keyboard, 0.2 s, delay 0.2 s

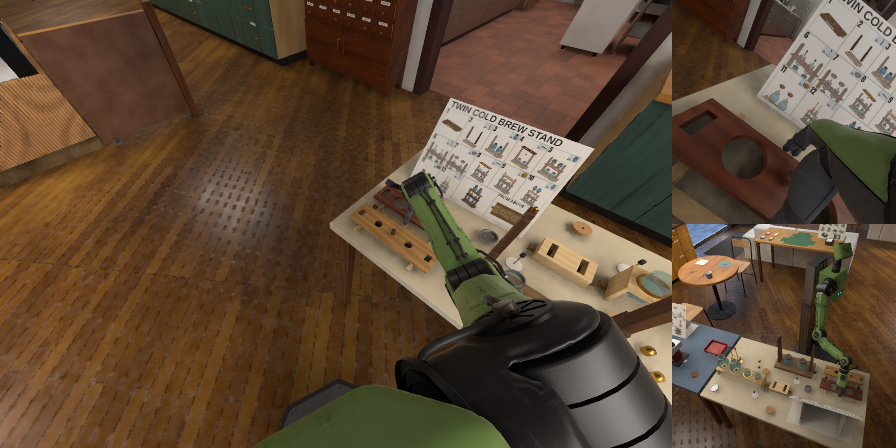R 270 669 576, 0 100 0, 67 0 74, 96, tips 15 -12 123, 23 104 125, 6 106 125, -10 40 66. Base. Head -25 52. Camera 685, 0 79 61, 100 0 0

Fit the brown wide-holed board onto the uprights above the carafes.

> x17 thumb 3 15 1 index -2 -1 0 middle -2 -14 -1
